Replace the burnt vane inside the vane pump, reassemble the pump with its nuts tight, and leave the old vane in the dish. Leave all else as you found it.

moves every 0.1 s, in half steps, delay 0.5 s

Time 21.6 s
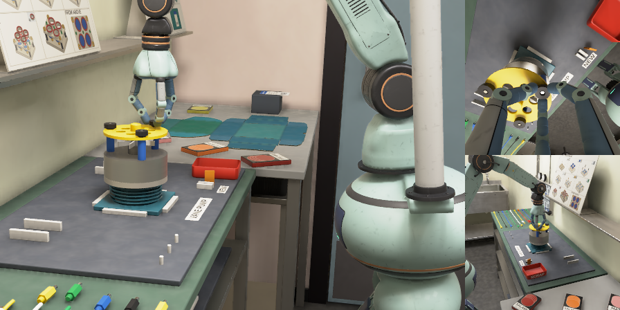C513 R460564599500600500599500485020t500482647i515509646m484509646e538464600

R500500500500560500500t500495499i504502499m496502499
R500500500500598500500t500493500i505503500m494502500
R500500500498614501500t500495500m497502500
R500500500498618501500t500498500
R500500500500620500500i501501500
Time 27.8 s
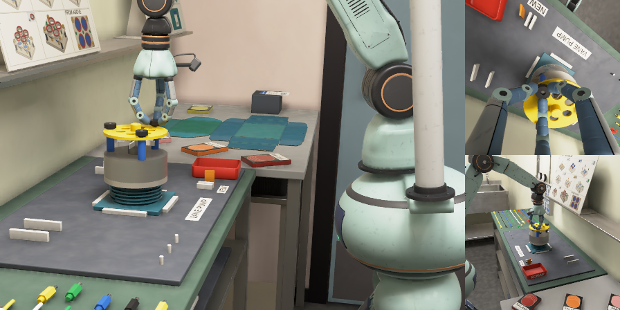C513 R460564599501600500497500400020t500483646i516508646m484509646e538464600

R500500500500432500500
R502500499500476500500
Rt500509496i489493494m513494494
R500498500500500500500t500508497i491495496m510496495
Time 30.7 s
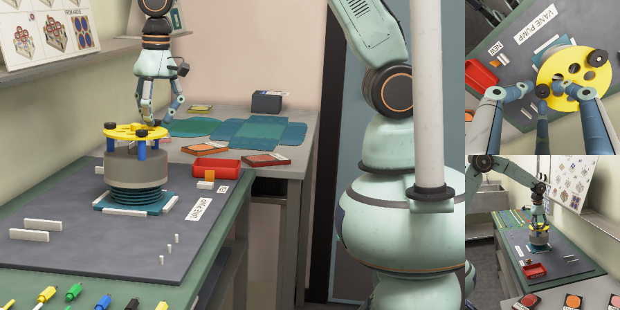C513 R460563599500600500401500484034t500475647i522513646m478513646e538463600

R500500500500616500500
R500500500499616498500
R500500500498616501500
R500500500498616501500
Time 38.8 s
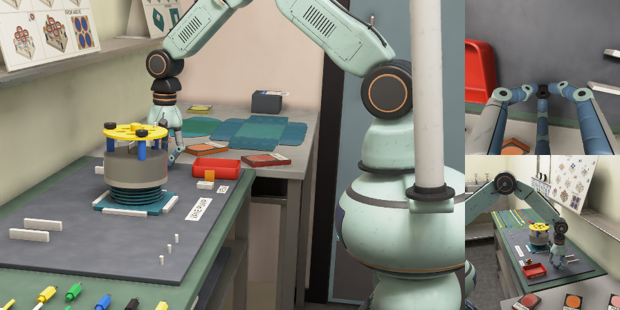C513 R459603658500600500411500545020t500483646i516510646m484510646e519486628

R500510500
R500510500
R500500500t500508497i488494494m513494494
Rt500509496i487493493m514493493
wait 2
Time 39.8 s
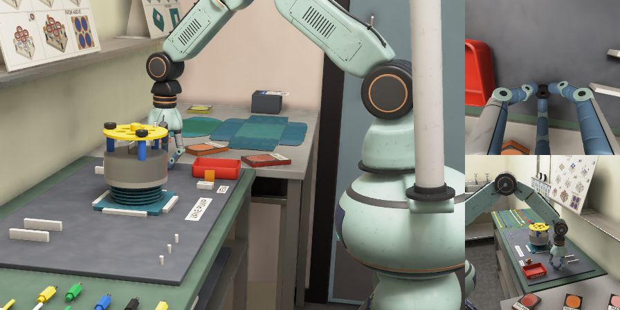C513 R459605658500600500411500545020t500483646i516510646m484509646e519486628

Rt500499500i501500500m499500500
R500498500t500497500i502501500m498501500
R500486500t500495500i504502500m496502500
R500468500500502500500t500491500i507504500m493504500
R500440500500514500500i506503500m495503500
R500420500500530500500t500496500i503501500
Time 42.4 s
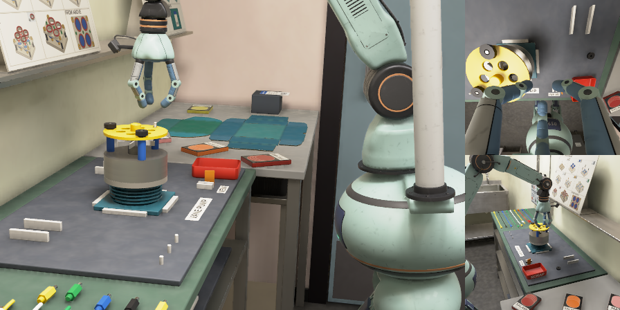C513 R457556605500600500575500566038t500473647i523513646m477513647e539463602

R497524446
R498536475
R500536494
R500526500
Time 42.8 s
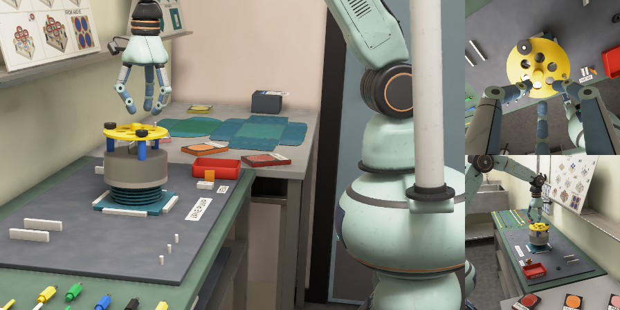C513 R456556583500600500591500542038t500473647i523513646m477513647e537464595

R503514501
hold
R500500500
hold
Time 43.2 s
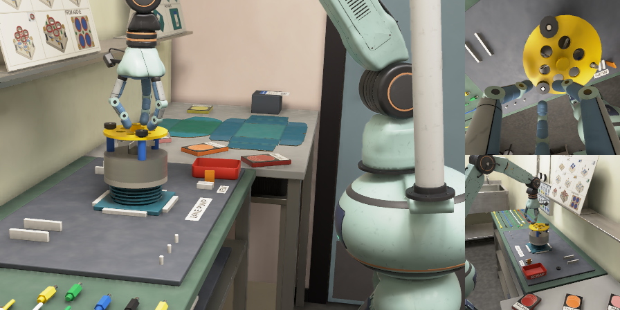C513 R456562575500600500591500542038t500473647i523513646m477513647e535466592

hold
Rt500505500i497498501m504497500
hold
Rt500505500i496498500m504497500
Rt500505500i495497500m505498500
Rt500505500i495497500m505498500
Rt500505500i495497500m505498500
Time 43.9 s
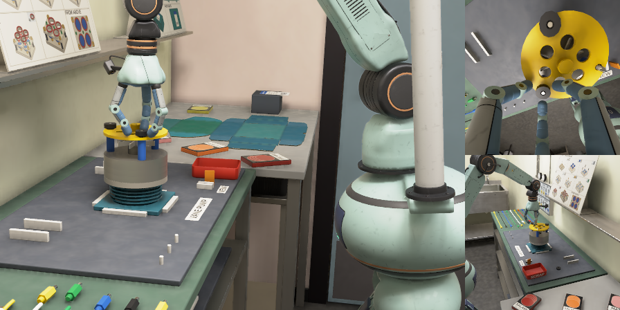C513 R456564575500600500591500542038t500473647i523513646m477514647e534467592

Rt500505500i499499500m501500500
Rt500503499i495497498m504497498
Rt500508496i488493494m512493494
Rt500513493i481489489m519489489
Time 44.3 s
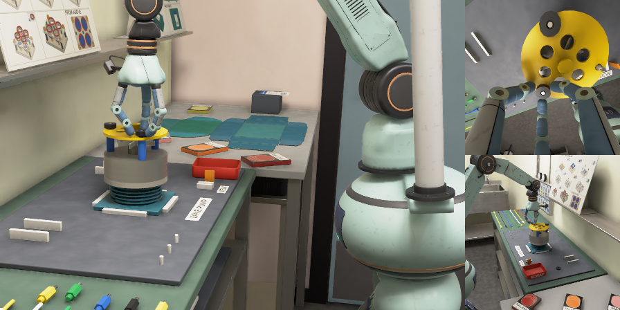C513 R456564575500600500591500542026t500480647i518511647m482510647e534467592

R500500500500498500500t500515492i479489488m520489488
R501500502500482500500
R503500503502462499500
R503500501502442499500i481489489
R503500501500428500500m521492489
R503500501500408500500
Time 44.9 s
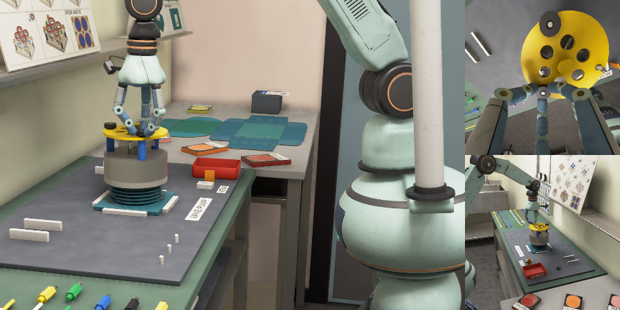C513 R456564575500600500591500542019t500484646i516509647m484509646e534467592

R503500501502390499500
R501500502502382499500
R501500502500380500500
R501500502500380500500
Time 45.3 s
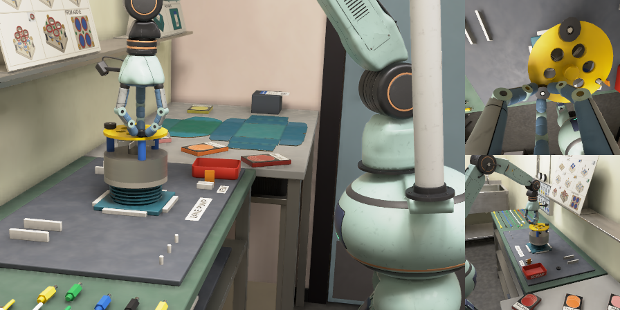C513 R456564575500600500572500569019t500483646i515509646m483507646e534467592

R501500502502380499500
R501500502503380501500
R501500502500380500500
R499500503500378500500
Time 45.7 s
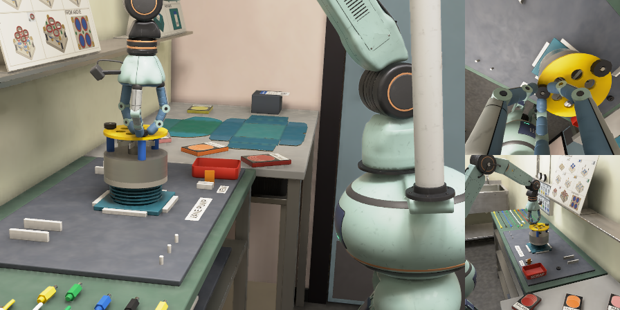C513 R456564575500600500488500599019t500483646i516508647m484508646e534467592

R499500503502382499500
R499500503503382501500
R498500501500382500500
R498500501500380500500
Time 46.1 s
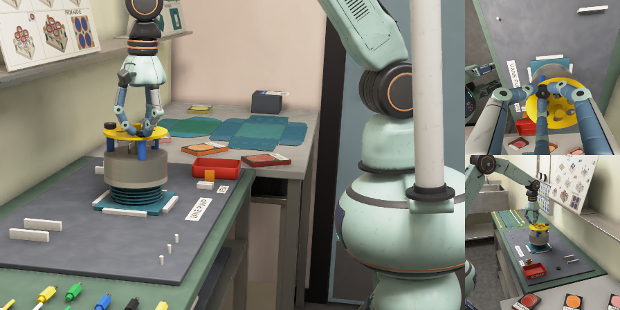C513 R456564575500600500421500561019t500483646i516508647m484508646e534467592

R498500501503380501500
R500500500503380501500
R500500500502380499500
R500500500500382500500
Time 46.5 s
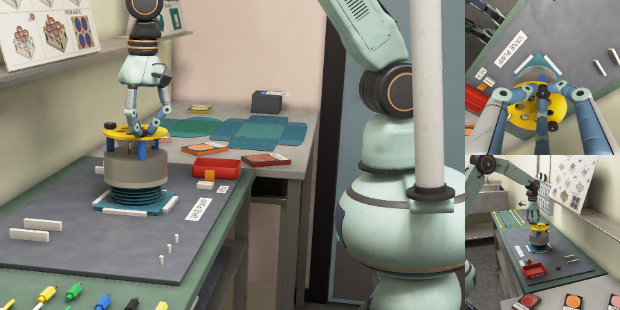C513 R456564575500600500403500476019t500483646i516508647m484508646e534467592

R500500500500382500500i480490489m521492489
R500500500502380499500
R500500500503380501500
R502500499501382502500
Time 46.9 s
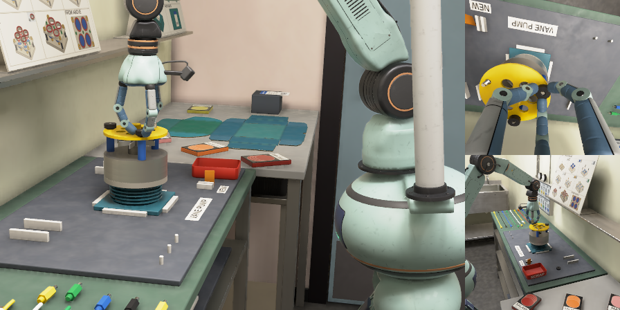C513 R456564576500600500459500409019t500484646i516509647m484508646e534467592

R502500499500380500500
R502500499502382499500
R502500499502388499500
R502500499500430500500
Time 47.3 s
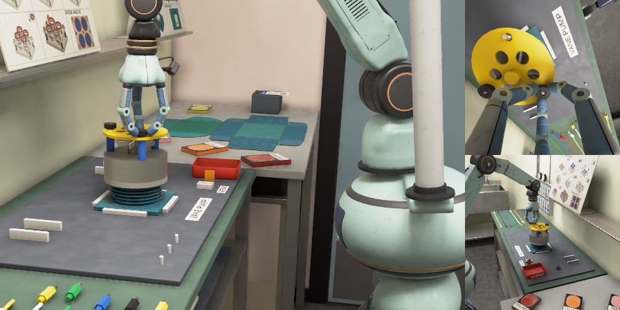C513 R456564576500600500555500417019t500484646i516509647m484509646e534467592

R503500501500474500500
hold
hold
R500500500500500500500
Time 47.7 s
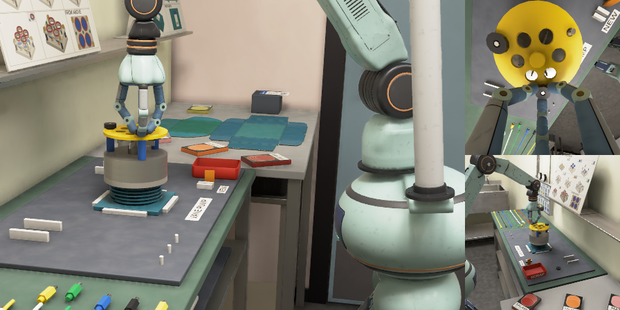C513 R456564575500600500599500489019t500483646i516509647m484508646e534467592

hold
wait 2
R503500501500502500500t500512494i483492491m518493491
R503500501500504500500t500505498i493496497m508497497
R503500501500510500500t500499500i501500500m499500500
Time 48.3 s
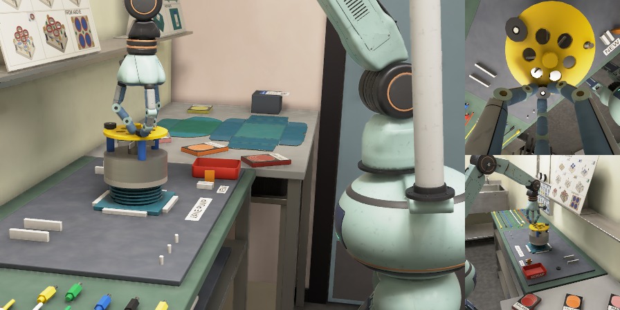C513 R456564575500600500600500501019t500484646i516509647m484509646e534467592

R503500501500522500500t500497500i502502500m498501500
R503500501500560500500t500496500i504503500m496502500
R500500500500598500500t500494500i505504500m495504500
R500500500498614501500t500494500
R500500500498618501500t500496500i502502500m498502500
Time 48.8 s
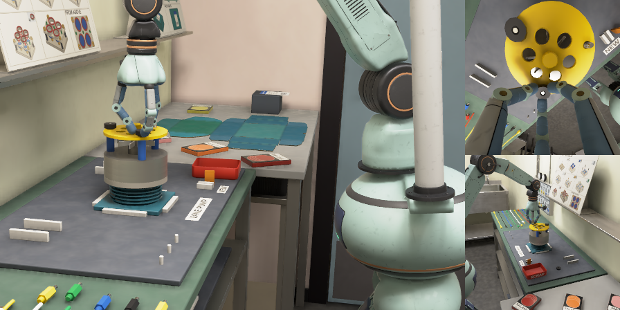C513 R456564575500600500600500499020t500483646i516509647m484509647e534467592

R500500500499620498500t500499500
R500500500499618498500
R500500500498618501500
R500500500498618501500
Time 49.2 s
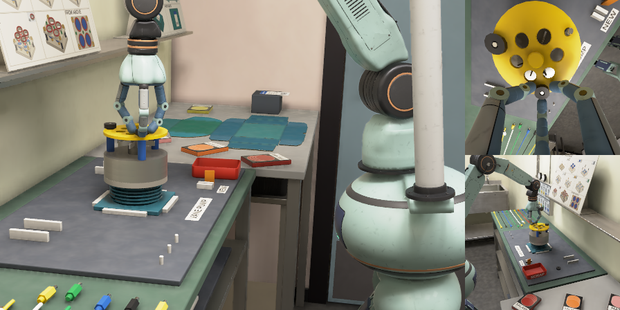C513 R456564576500600500591500458029t500478647i520511647m480511647e534467592

R500500500500618500500
R498500501499618498500
R500500500497618499500
R500500500498616501500
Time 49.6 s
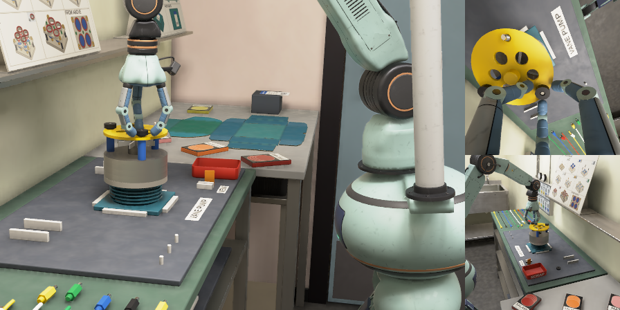C513 R456564576500600500513500401035t500475647i522513647m478513647e534466592

R500500500500618500500
R500500500500618500500
R500500500498618501500
R500500500498618501500
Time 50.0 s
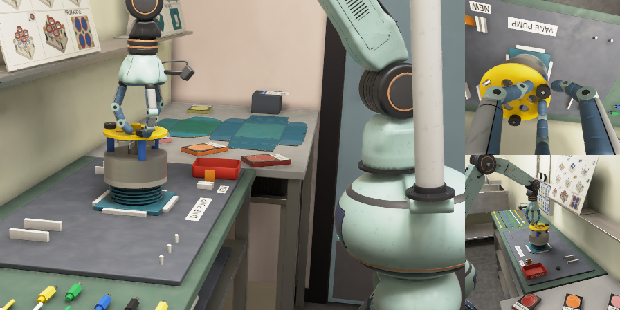C513 R456564576500600500431500428035t500475647i522513647m478513647e534467592

R500500500497618499500
R500500500499618498500
R500500500500618500500
R500500500500620500500
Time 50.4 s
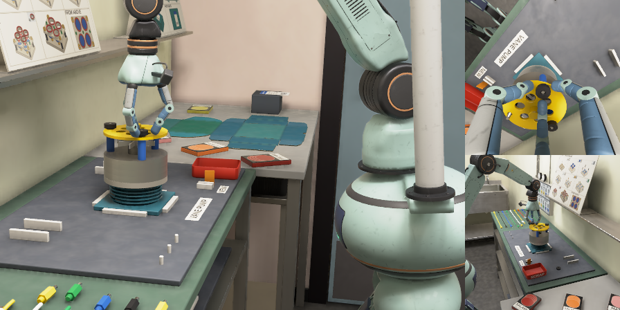C513 R456564576500600500400500508035t500475647i522513647m478513647e534466592

R500500500498618501500
R500500500498618501500
R500500500500616500500
R500500500500618500500
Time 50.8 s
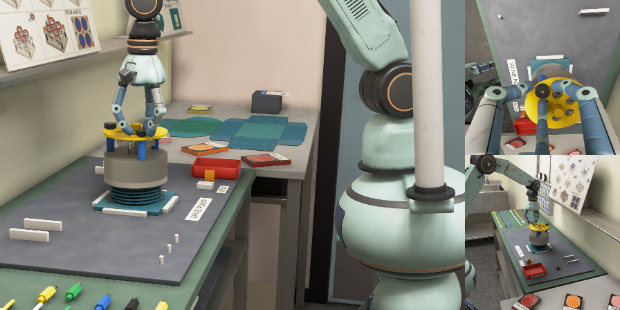C513 R456564576500600500434500575035t500475647i522513647m478513647e534467592

R500500500500618500500
R500500500498610501500
R500500500498570501500
R500500500500526500500
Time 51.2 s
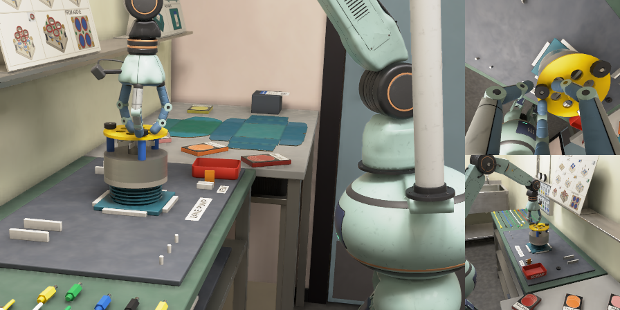C513 R456564576500600500528500596035t500475647i522513647m478513647e534467592

hold
hold
Rt500505500i495497500m505497500
hold
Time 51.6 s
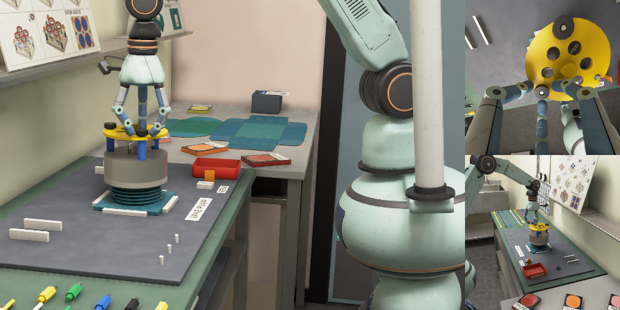C513 R456564576500600500586500550035t500475647i522513647m478513647e534467592

Rt500505500m505497500
R500500500500498500500t500505500i495497500m505497500
R500500500500494500500t500505500i495497500m505497500
R500500500500482500500t500500499i498498500m501500500
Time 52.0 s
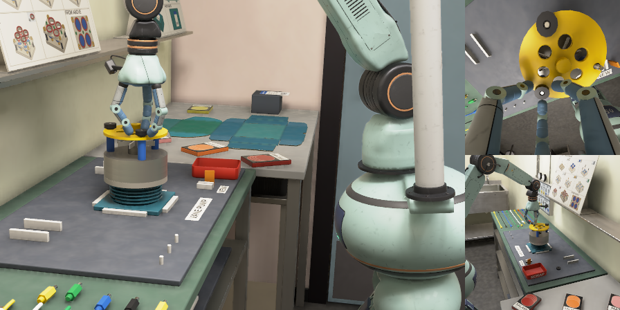C513 R456564576500600500592500540035t500475647i522513647m478513647e534467592

R500500500500442500500t500505497i494496496m507496496
R500500500502402499500t500509495i489493493m513493493
R500500500502384499500t500512495i486492492m516492492
R500500500500380500500t500513495i485491492m516492492
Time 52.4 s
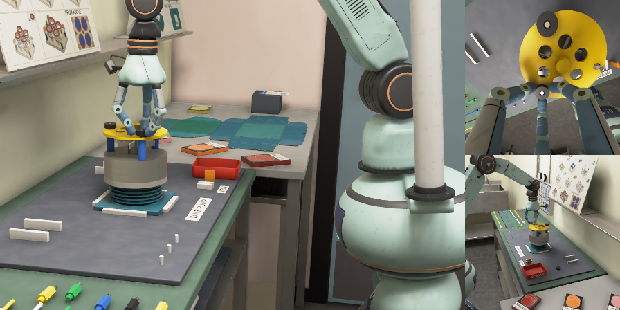C513 R456564576500600500591500541024t500480647i517510647m482510647e534467592

R500498500500382500500t500512495
R500498500500380500500
R500500500500380500500
R502498499501380502500
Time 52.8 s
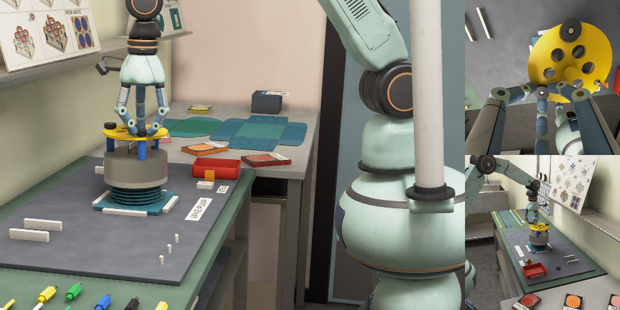C513 R456564576500600500558500581021t500481646i515509647m484508647e534467592

R503498501503382501500
R501500502502382499500
R500500500502382499500
R501498502500380500500i485490491
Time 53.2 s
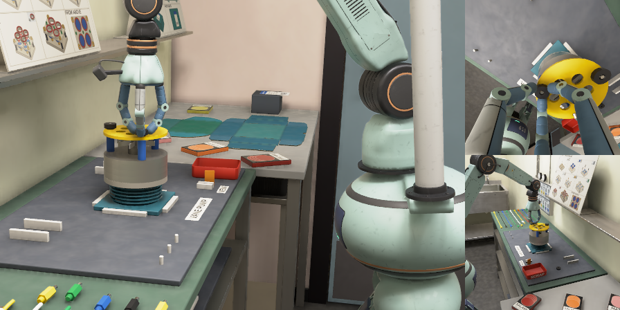C513 R456564575500600500483500599020t500481646i515509647m484508647e534467592

R503498501500380500500
R501500502502382499500
R501498502503380501500
R501498502502382499500
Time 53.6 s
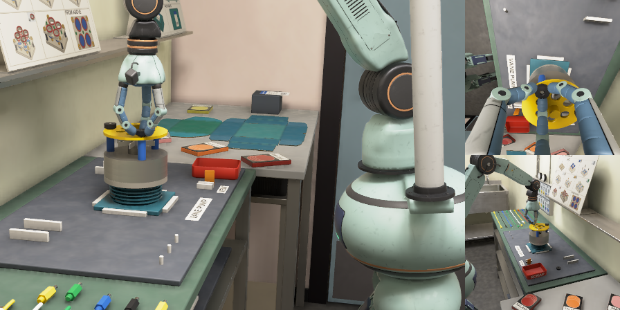C513 R456564575500600500408500539020t500482646i515509647m485509647e534467592

R501500502502380499500
R501500502500380500500
R501498502500380500500
R501498502503380501500
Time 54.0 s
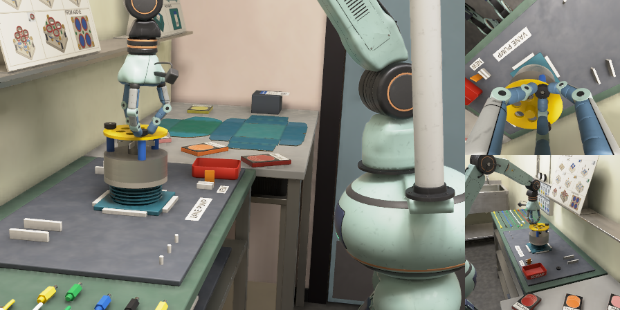C513 R456564575500600500408500461020t500482646i516510647m485509647e534467592

R501500502503380501500
R501498502500380500500i486489491m515491491
R501498502500380500500
R500500500503382501500
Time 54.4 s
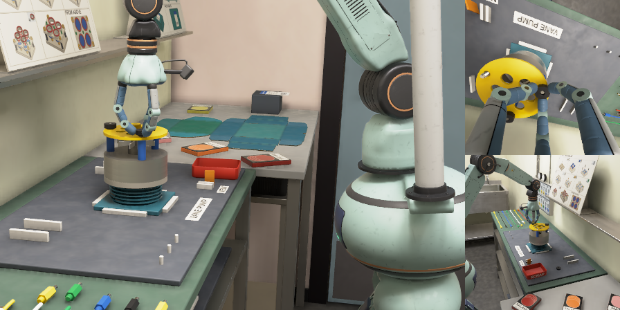C513 R456564575500600500483500401020t500482646i515510647m484509647e534467592

R500498500503380501500
R500498500500388500500
R499498503500430500500
R500498500500474500500
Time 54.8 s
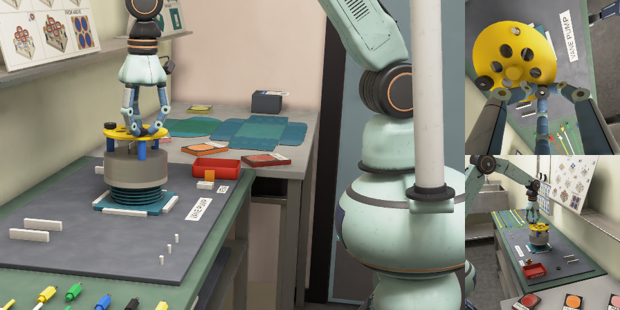C513 R456564575500600500567499426020t500482646i515509646m484509647e534467592

R500498500
Rt500510496i488491493m514494493
Rt500508497i491492495m512496495
hold
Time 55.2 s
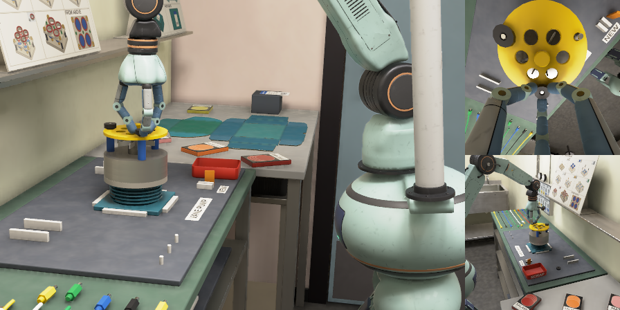C513 R456564575500600500600500493020t500482646i515509646m484508647e534467592

hold
Rm511494494
hold
hold
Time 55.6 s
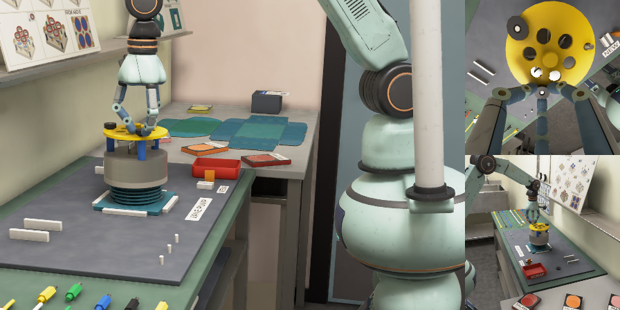C513 R456564575500600500600500504020t500482646i515509646m484508647e534467592

Rt500504498i495496497m506497497
R500498500500502500500t500501500i499500500m500501500
R500498500500508500500t500498500i502501500m498501500
R501498502500522500500t500496500i504502500m497502500
R501498502500560500500t500494500i505503500m495503500
R500500500500598500500i504503500
R499500498498614501500t500498500m497501500
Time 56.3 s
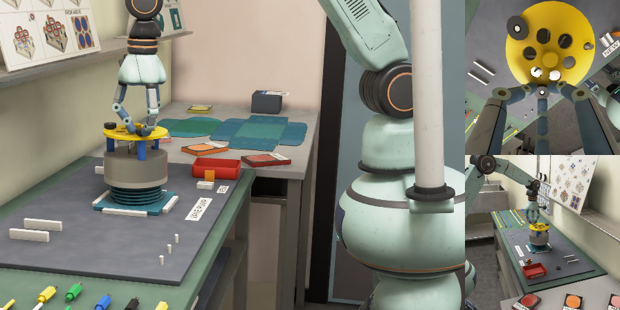C513 R456564575500600500600500504021t500481647i516509647m484509647e534467592

R500500500498618501500
R500500500499620498500
R500500500499618498500
R500500500498620501500
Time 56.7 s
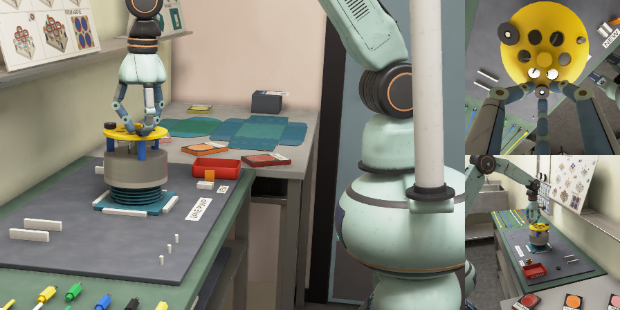C513 R456563576500600500596500471031t500476647i520511647m480512647e534466592

R500500500498618501500
R500500500499618498500
R500500500499618498500
R498500501500618500500
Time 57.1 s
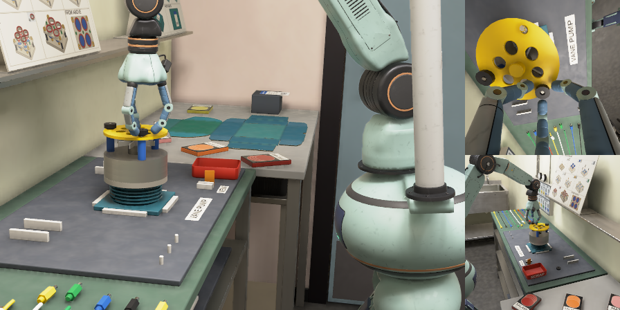C513 R456563576500600500548500413034t500475647i522513647m478512647e534466592

R500500500498618501500
R500500500498620501500
R500500500500620500500
R500500500500618500500
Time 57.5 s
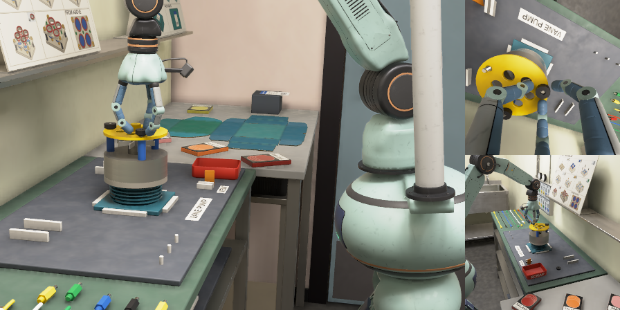C513 R456563576500600500451500413034t500475647i522513647m478512647e534467592

R500500500498620501500
R500500500498618501500
R500500500498616501500
R500500500498616501500
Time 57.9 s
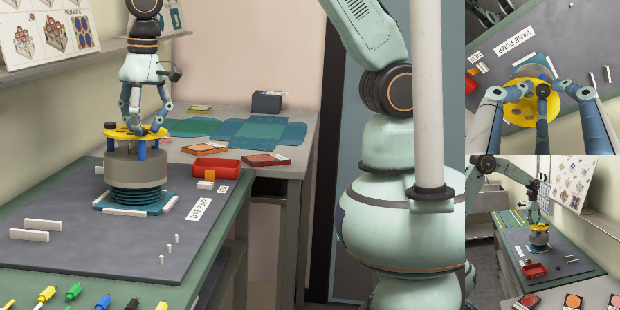C513 R456563576500600500404500473034t500475647i522513647m478512647e534466592

R500500500498620501500
R500500500499618498500
R500500500499618498500
R500500500500618500500
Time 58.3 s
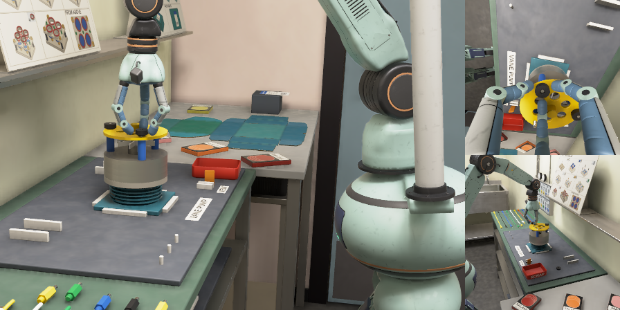C513 R456563576500600500425500567034t500475647i522513647m478512647e534466592

R500500500498618501500
R500500500498620501500
R500500500500612500500
R500500500500570500500
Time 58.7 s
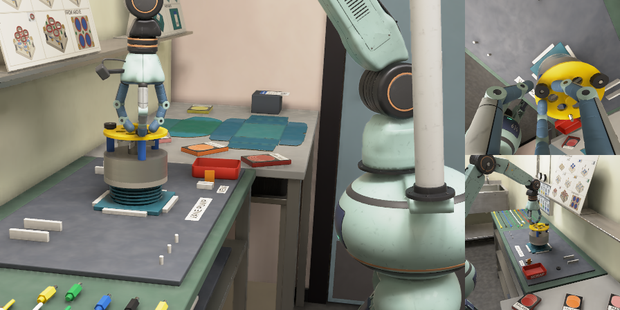C513 R456563576500600500506500600034t500475647i522513647m478512647e534467592

hold
hold
hold
hold
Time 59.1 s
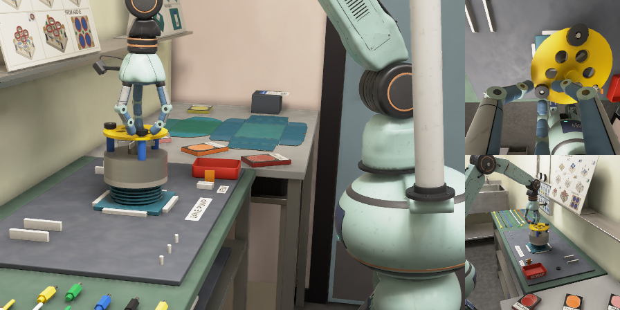C513 R456563576500600499574500567034t500475647i522513647m478512647e534466592

hold
R500502500
hold
hold
hold
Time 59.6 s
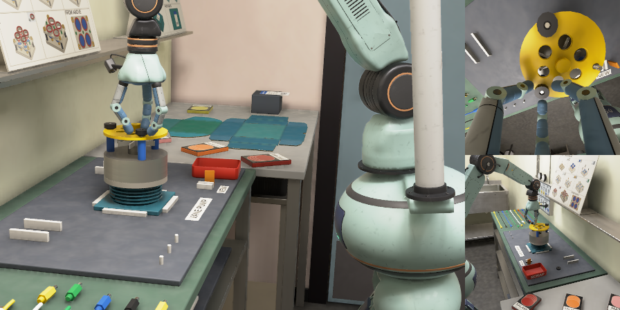C513 R456563576500600500591500541034t500475647i522513647m478512647e534466592

Rt500506500i495497500m505497500
hold
Rt500506500i495497500m505497500
Rt500506500i495497500m505497500
R500500500500494500500t500501500i495497500m501500500
R500500500500480500500t500500499i495497499m501500499
R502502499502442499500t500506498i495497498m507496497
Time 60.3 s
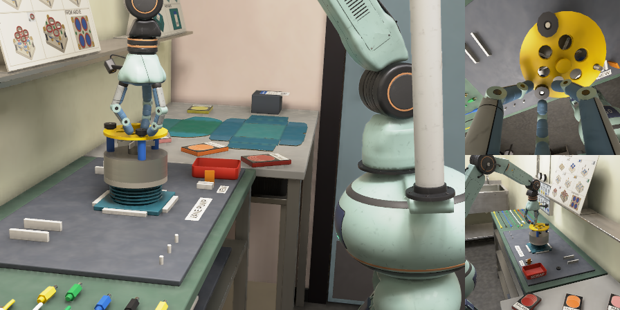C513 R456564576500600500591500541033t500476647i521512647m479512647e534466592

R502502499502404499500t500511495i491494494m512493494
R499500498500386500500t500513495i489493493m514492493
R500500500500380500500t500513494i487493492m514492493
R502500499500380500500t500514494i486492492m515490492
